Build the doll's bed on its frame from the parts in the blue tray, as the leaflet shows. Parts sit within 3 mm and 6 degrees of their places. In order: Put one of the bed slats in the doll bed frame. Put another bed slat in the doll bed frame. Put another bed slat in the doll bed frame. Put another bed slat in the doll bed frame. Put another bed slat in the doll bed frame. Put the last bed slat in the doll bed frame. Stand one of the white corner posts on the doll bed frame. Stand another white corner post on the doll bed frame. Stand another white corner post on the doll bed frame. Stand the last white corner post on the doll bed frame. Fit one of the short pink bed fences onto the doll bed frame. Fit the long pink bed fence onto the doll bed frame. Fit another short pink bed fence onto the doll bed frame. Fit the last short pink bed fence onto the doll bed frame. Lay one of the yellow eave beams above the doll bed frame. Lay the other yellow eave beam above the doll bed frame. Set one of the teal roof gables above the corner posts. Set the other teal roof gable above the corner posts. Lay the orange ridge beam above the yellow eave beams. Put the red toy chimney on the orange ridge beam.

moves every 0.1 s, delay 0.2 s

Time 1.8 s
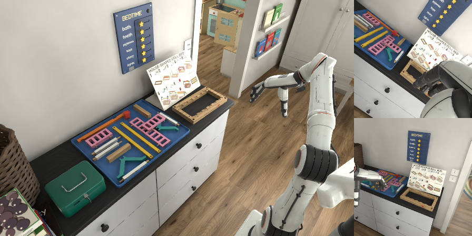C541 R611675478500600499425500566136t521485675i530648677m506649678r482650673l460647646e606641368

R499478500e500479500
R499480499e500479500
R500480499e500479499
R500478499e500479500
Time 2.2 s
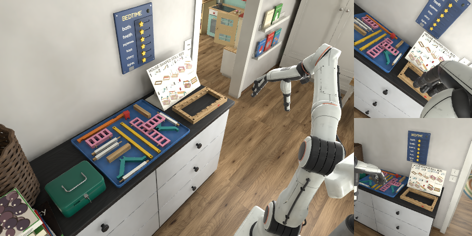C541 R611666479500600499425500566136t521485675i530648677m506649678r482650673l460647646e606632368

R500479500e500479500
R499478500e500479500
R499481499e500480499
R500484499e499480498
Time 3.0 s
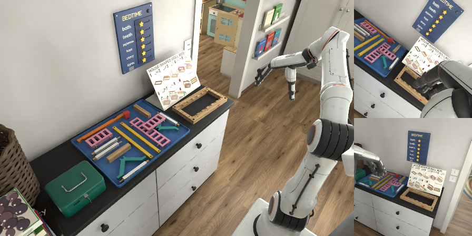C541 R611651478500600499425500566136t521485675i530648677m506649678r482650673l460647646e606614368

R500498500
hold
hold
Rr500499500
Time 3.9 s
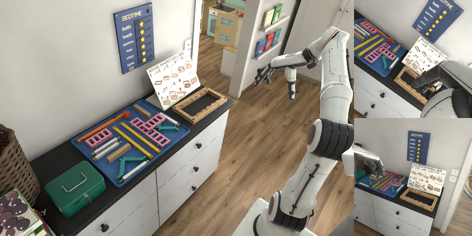C541 R611651479500600499425500566136t521484675i532648677m507649678r483594664l463613655e606614368

Rr501499478l501494464
Rr501500493l500503490
Rr500500497l500501496
Rr500500498l500501496 B505496500
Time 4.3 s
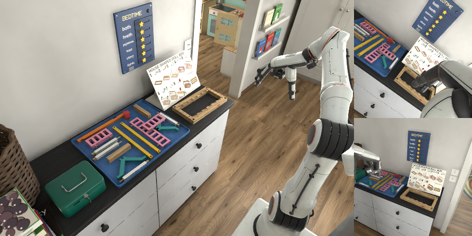C541 R611651479500600499425500567136t521484675i533648677m509649678r486557596l470554589e606614368

B516488500
B527480500
B537472500
B543467500
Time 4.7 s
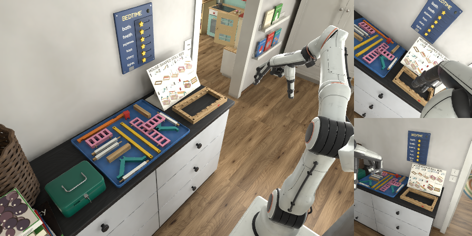C541 R610651483499600500425500567136t521484675i533648677m509649678r486557594l469555585e605614371

B546465501
B546466501
B543468500
B538472500
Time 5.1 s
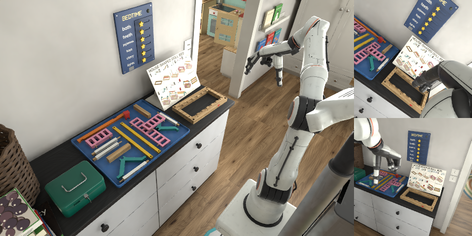C541 R605651508500600499425500566136t521484675i533648677m509649678r486557594l469555585e601614393

B529478500
B518487500
hold
hold
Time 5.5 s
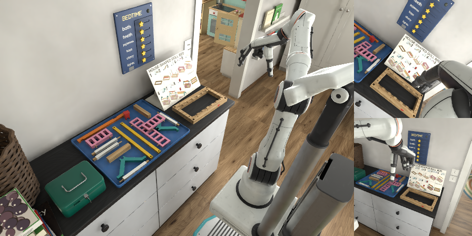C541 R601651527500600499425501566136t521484675i533648677m509649678r486557594l469555585e597614414

hold
hold
hold
hold
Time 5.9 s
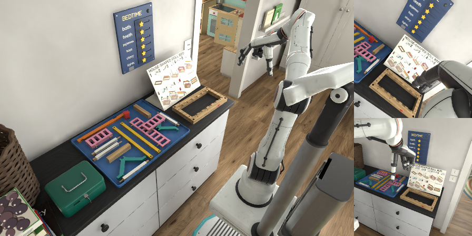C541 R601651526500600499425500566136t521484675i533648677m509649678r486557594l469555585e596614415

hold
R488504497499500499500t500504501i500493501m500496500
R475510495498500499500t500509501i500488501m500491500
R460516492498500498500t500511501i500487500m500488500
R450520490498500497500t500513500i500489500m500488500
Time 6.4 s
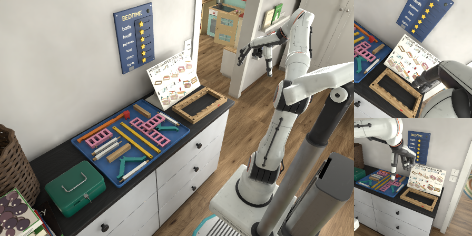C541 R599652526500600498425501566136t521485676i533646678m509648678r486557594l469555585e596614415

R445522488497500497500t500512500i500488500m500488500
R442523487497500498500t500512500i500488500m500488500
R443523487498500499500t500513500i500489500m500488500
R443524487499501499500t500512500i500488500m500488500
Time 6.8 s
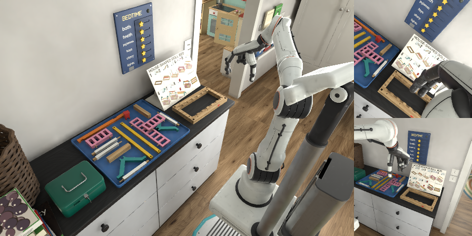C541 R579661522505600494426508566107t522502677i533628678m509632678r486557594l469555585e594614408

R442525486499501500500t500511500i500488500m500488500
R441526485499500500500t500510500i500488500m500488500
R443525486500500500500t500510500i500488500m500488500
R442526485500500500500t500509500i500488500m500488500
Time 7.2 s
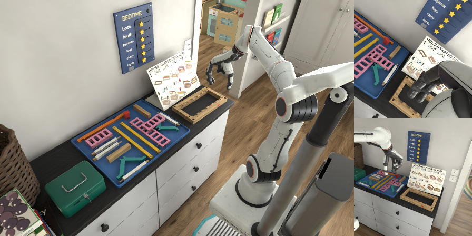C541 R555672516508599490427513567076t522517677i533612678m509616678r486557594l469555585e596614404

R444525485t500509500i500488500m500488500
R443526485500501501500t500510500i500488500m500488500
R443526485t500510500i500487500m500488500
R444526485501500501500t500510500i500494500m500488500
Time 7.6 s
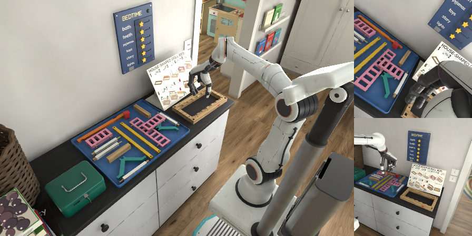C541 R531683510511599489427516566048t522529677i533596678m509600678r486557594l469555585e596614406

R443527483t500511500i500495500m500495500
R443527483502501502500t500511500m500495500
R444527483t500505498i500495498m500496498r500500499l501500499
R445526483502501502500t500501500i500499500m500498500r500501500l501500500
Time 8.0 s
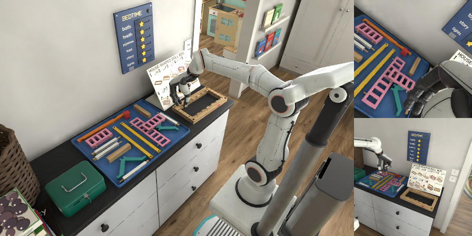C541 R506694503512599488428517567022t522542677i533585678m509586678r486557594l469555585e592614414

R445527483502501502500t500501500i500499500m500499500
R444527483502501503500t501511498i499496499m500496499r500500498l500500498
R445527483502501503500t500501500i500501500m501500500r500499500l500500499
R447527482503501504500t499499501m500501501r500500501l500500501
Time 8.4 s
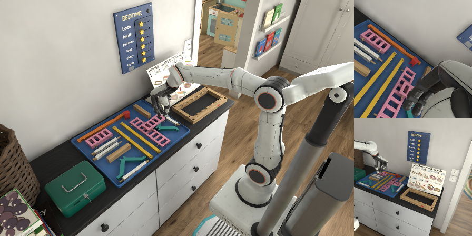C541 R482706496512599491429515569014t522547676i533582678m509583678r486557594l470555585e581616421

R448528482503501504500l500500501
R446528482503500504500m500501500
R447527483503500504500
R448527482503501505500
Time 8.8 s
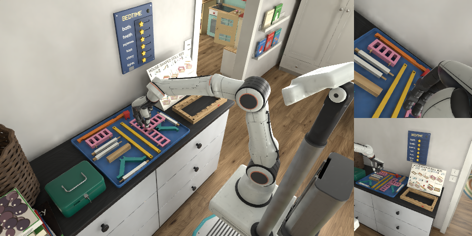C541 R458718489509599494429511570012t521550677i533583678m509583678r486557594l470555585e566620426

R448528482503501506500
R452527483503501506500
R462528487
R475527491502500504500
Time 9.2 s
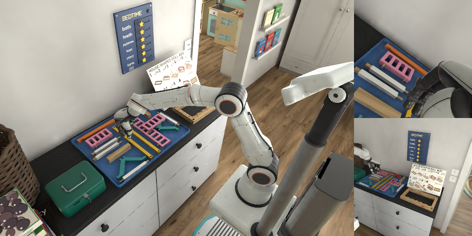C541 R435730481505600498430505571012t521550677i533583678m509583678r486557594l470555585e549628428

R487523496
R496517499
R501510501
R502503501
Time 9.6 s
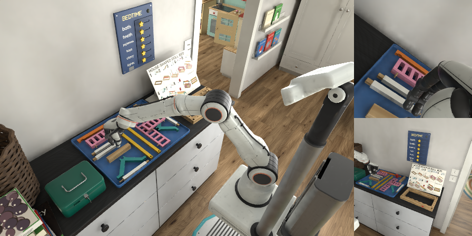C541 R422742477501600500430501571012t521550677i533583678m509583678r486557594l470555585e539636428

hold
hold
hold
hold
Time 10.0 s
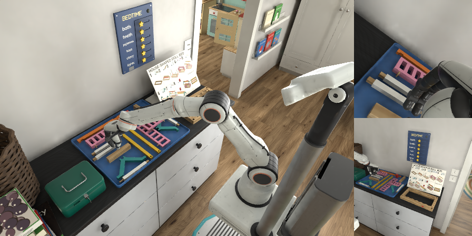C541 R422745477500600500430500571012t521550677i533583678m509583678r486557594l470555585e538637428

R502499501
R503498501
hold
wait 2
R503505501
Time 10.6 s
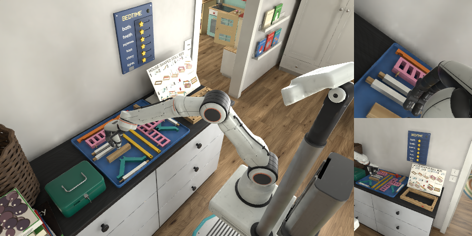C541 R422745477500600500430500571012t521550677i533583678m509583678r486557594l470555585e538636429

R504511502
R504515502
R503514502500500500500
R503512501
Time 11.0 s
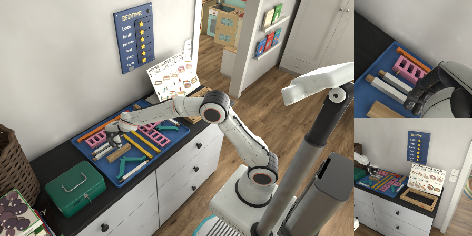C541 R423747478500600500430500571012t521550677i533583678m509583678r486557594l470555585e537637429

R502510500
R501506500
hold
hold
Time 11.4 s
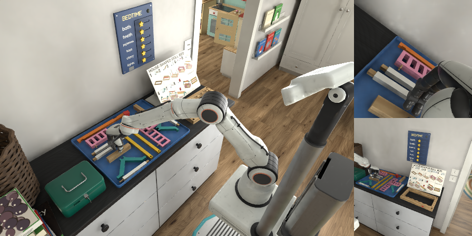C541 R423753478500600500430500571012t521550677i533583678m509583678r486557594l470555585e536639430

hold
Rt500506500i500495500m500495500
hold
Rt500506500i500495500m500495500
Ri500495500m500500499
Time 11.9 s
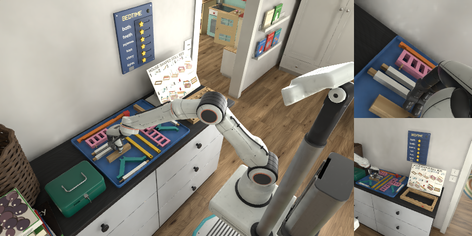C541 R423754478500600500430500571008t521552677i534580678m509581678r486557594l470555585e535639430

Ri500499500m500498499
Rt501506498i500499499m499496498r500500499l501500499
Rt501510497i499498499m499494498r500500496l501500496
Rt501512496i499497498m499493497
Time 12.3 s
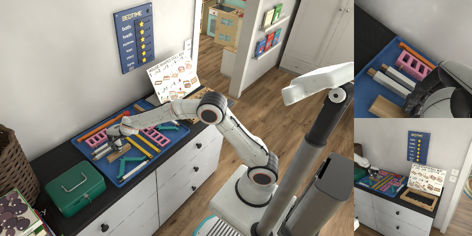C541 R423754478500600500430500571003t521554678i533576678m509581678r486557594l470555585e536639430

Rr500500496l501501496
Rr500500496l501501496
R502500500r500500496
Rr500501496l500501497
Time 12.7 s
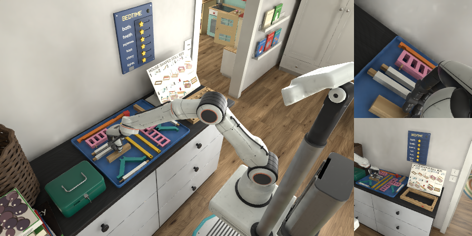C541 R423754478500600500430500571004t521554677i533577677m509581679r486557589l470556580e536639430

Rr499501496l500501497
R502496500
R502488500r499501496l500501497
R501481500
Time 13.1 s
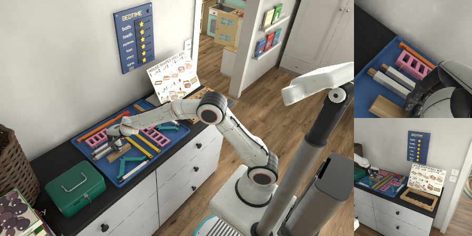C541 R423754478500600500430500571003t521554677i533577677m509581679r486558584l470558576e536639430

R501477500
R501479500r500502499l500501499
R501483500
R501489500
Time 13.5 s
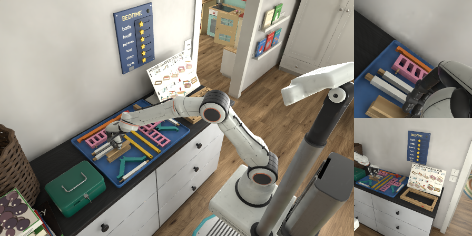C541 R423746478500600500430500571003t520555677i533577677m509581679r486558581l469559573e538637429

Rr500502499
hold
hold
R507491506500503499500
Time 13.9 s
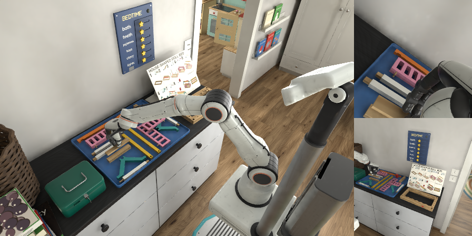C541 R423743478500600500430500571003t520555677i533577677m509581679r486561580l469559572e539636429

R515485514499507499500
R526487525499512499500
R536495534498516498500
R541498539498518497500
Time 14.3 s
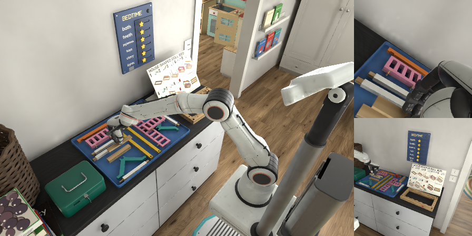C541 R427739482501600499435501576003t520555677i533577677m509581679r486561579l469559572e541634429

R544499542499520497500
R545499543500521497500
R546499543500521498500
R546499542500521498500
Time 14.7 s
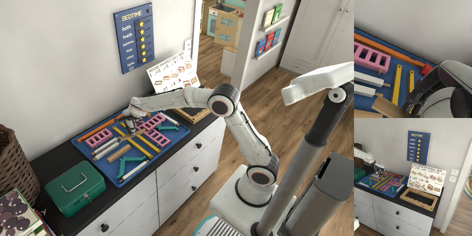C541 R444738499503600496459505591003t520555677i533577677m509581679r486561579l469559572e546632432

R546499541501521497500
R546499541501521497500
R546500542501521498500
R547500542502521498500
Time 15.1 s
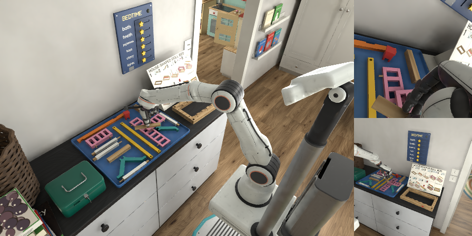C541 R463738517504600495489505599003t520555677i533577677m509581679r486561579l469559572e550631437

R546500540502521498500
R546499540502521499500
R546499539502521499500
R547499540503521499500
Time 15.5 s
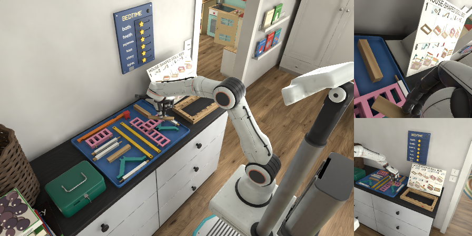C541 R483738535503600495521504598003t520555677i533577677m509581679r486561579l469559572e552632444

R547501539503520498500
R548500540503520499500
R547500538503520499500
R546500537503520500500
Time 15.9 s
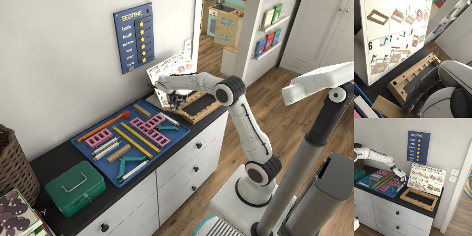C541 R503738552502600497550501587003t520555677i533577677m509581679r486561579l469559572e555635451

R542503534503518500500
R531512525503513499500
R519522514503508499500
R509524505502504499500
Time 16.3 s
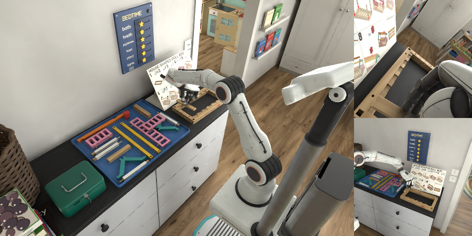C541 R521739568501600500572499570003t520555677i533577677m509581679r486561579l469559572e557640461

R503517501
R501508499
hold
R500499499
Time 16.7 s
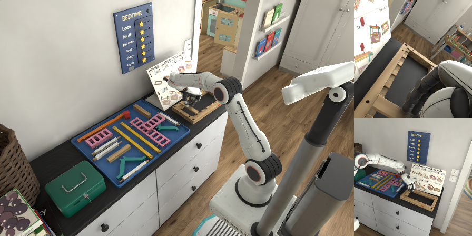C541 R525748571502600502575498566003t520555677i533577677m509581679r486561579l469559572e556644465

hold
R500500499
R500502498498501499500
R499503497497501497500
R498504497497501497500
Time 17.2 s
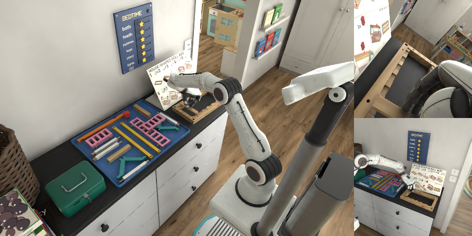C541 R525748571502600502575497566003t520555677i533577677m509581679r486561579l469559572e556645466

R498503497497501497500
R499503498
R500503499
R501503499
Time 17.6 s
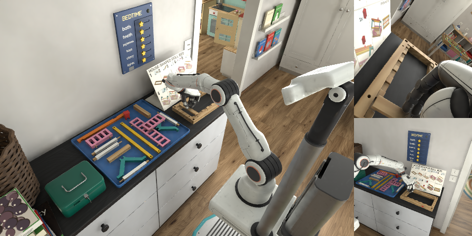C541 R524750570506600497576497565003t520555677i533577677m509581679r486561579l469559572e553648468

R500503500
hold
R499500501
R499499501
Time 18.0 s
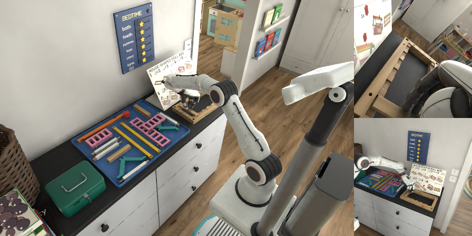C541 R524752570507600497576497565003t520555677i533577677m509582679r486561579l469559572e553649468

R499500500501500501500
R500501499502500502500
R501501498503500503500
R501502498
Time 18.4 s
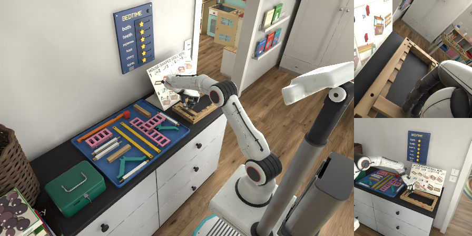C541 R523752570506600497576497565003t520555677i533577677m509582679r486561579l469559572e553650468

R501502499501500501500
R502503499501500501500
hold
R503503499
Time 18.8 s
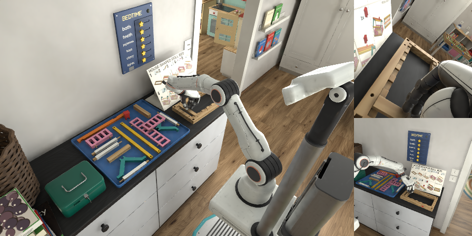C541 R523753570503600500576497564003t520555677i533577677m509582679r486561579l469559572e554648467

R503503500
R504503500
R503501501
R503499501
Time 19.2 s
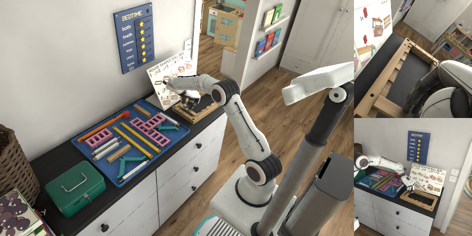C541 R524753570502600501576498565001t520556677i533574676m509583679r486561579l469559572e554647467

R503499501
R503499501
R503500501
R502500500
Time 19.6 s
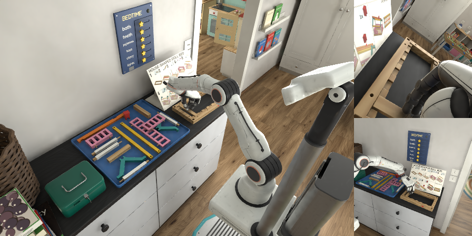C541 R524754570502600501576498565002t520555677i533574676m509582679r486561579l469559572e554647467

R501500499
hold
R501499499
hold
hold
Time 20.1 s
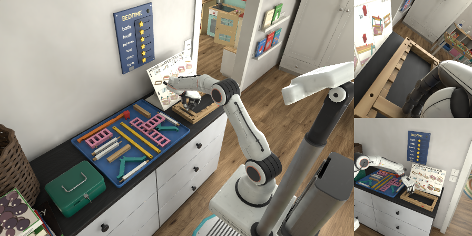C541 R524754570502600501576497565002t520555677i533574676m509581679r486561579l469559572e554647467

R501500499t502510497i500500501m500493497r499500501l501500501
Rt502504498i501504501m500496498r499500504l500500503
R501500499499500500500t501498500i501508502m500500499r500497507l502496507
Rt501496500i501509502m500501499r500496511l501496510
Rt501495500i501509502
Rr500499506l500500505
R500499499i500501500
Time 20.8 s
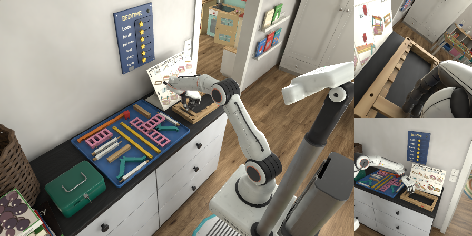C541 R524754570502600500576498565006t521553677i533579678m509582678r486558588l470556580e554648468

Ri500499500
Rt500498501
hold
hold
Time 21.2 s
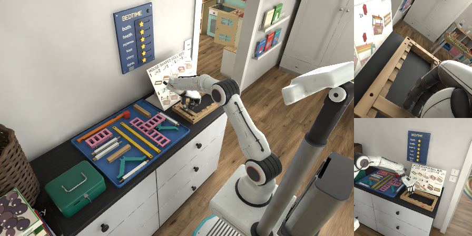C541 R524754570502600500576498565012t521550676i534583678m509582678r486557594l469556585e554648468

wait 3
Rt501500500
R500500498t501501500
hold
R500499499
hold
hold
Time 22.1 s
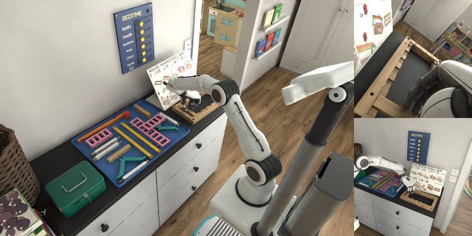C541 R524754570502600500576498565012t522550677i534583678m509583678r486557594l469556585e554648467

hold
R501487499t500500499
R498475498501499500500
R486471489500493500500
